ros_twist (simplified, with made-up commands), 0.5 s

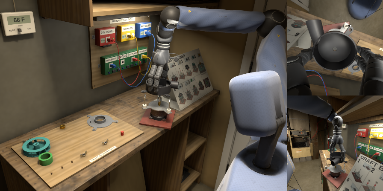R 640 -333 199, 4 2 -100, -26 97 1, 119, tips 0 -73 177, 15 69 179, -15 69 178. Base. Camera -30 583 654, 58 -70 -42, -76 -65 4

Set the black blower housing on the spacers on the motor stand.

twist: {linear: {x: -0.026, y: -0.003, z: -0.019}, angular: {x: 0.02, y: 0.00, z: 0.00}}
gripper: {position: 0.104}
thumb: {thumb_x: 0.000, thumb_y: 0.000, thumb_z: 0.000}
index: {index_x: 0.000, index_y: 0.000, index_z: 0.000}
middle: {middle_x: 0.000, middle_y: 0.000, middle_z: 0.000}
cmd_vel: {linear: {x: 0.000, y: 0.000}, angular: {z: 0.000}}
